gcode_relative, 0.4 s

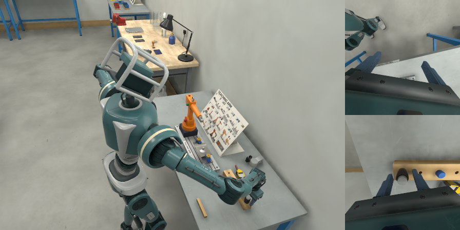R 473 -445 821, 1 -1 -100, 7 100 -1, 52. L 300 344 930, 0 0 -100, 71 70 0, 110. Base. Camera -316 -770 1956, 47 63 -62, 82 -57 5

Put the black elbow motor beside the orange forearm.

T1 G91 G1 X-0.2 Y-0.2 Z-0.4 A0.0 B0.0 C0.0 S10.4
